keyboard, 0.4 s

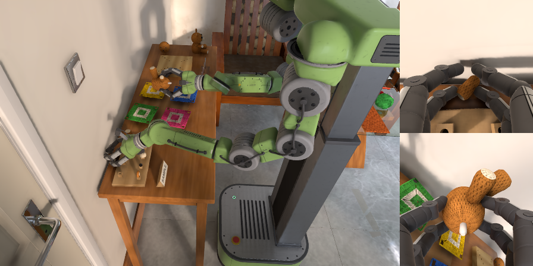R -137 668 986, -92 22 32, -2 -85 53, 38, tips 20 -30 144, 18 25 145, -18 22 146, -18 -30 146. L -334 836 727, -81 58 5, 7 0 100, 9, tips 19 14 145, 18 -11 145, -18 -19 147, -18 19 147. Base. Camera 1643, 1 70 72, 100 -2 0

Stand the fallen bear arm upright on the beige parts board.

R> x15 L> x9 index 0 0 1 middle 0 0 -1 ring 0 -1 -1
